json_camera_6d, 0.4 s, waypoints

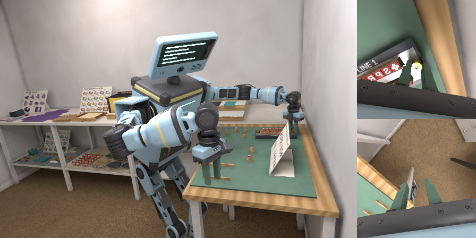R 109 188 790, 12 95 29, -74 28 -62, 36. L 711 70 1525, 12 95 28, 54 17 -83, 21. Base. Camera 633, -11 -95 -29
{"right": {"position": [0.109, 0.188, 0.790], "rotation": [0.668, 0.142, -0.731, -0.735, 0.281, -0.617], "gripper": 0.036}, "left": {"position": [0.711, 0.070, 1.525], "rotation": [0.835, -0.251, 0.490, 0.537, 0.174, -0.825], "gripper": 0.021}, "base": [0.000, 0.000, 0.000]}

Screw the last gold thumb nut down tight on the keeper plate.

{"right": {"position": [0.109, 0.189, 0.790], "rotation": [0.668, 0.142, -0.731, -0.735, 0.281, -0.617], "gripper": 0.036}, "left": {"position": [0.711, 0.071, 1.526], "rotation": [0.924, 0.000, -0.382, -0.364, 0.299, -0.882], "gripper": 0.000}, "base": [0.000, 0.000, 0.000]}
